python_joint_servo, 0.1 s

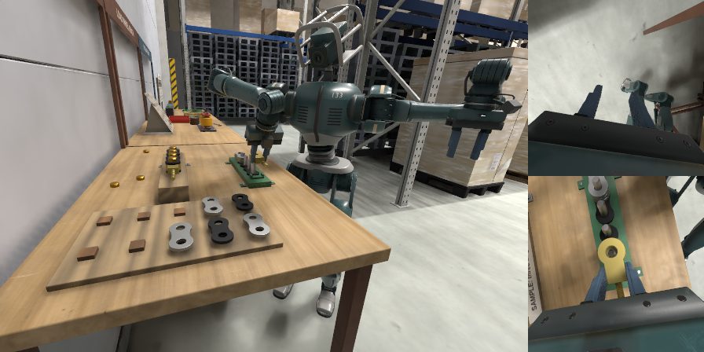R joints 106 21 -107 91 -65 104 -158, 408 -129 93, -33 -32 -89, -69 72 0, 31. L joints 95 96 -72 117 -79 111 35, 302 447 164, 0 -1 -100, 20 -98 1, 48. Torso joints 330. Base. Camera 1123 205 307, -86 -38 -33, -41 91 4
right.servo_j([1.846, 0.374, -1.867, 1.582, -1.138, 1.823, -2.752])
right.gripper.move(0.031)
left.servo_j([1.665, 1.671, -1.253, 2.035, -1.375, 1.937, 0.604])
left.gripper.move(0.048)
torso.move(0.330)
base.move(0.000, 0.000, 0.000)

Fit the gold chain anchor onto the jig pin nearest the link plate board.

right.servo_j([1.843, 0.384, -1.871, 1.586, -1.145, 1.823, -2.758])
right.gripper.move(0.000)
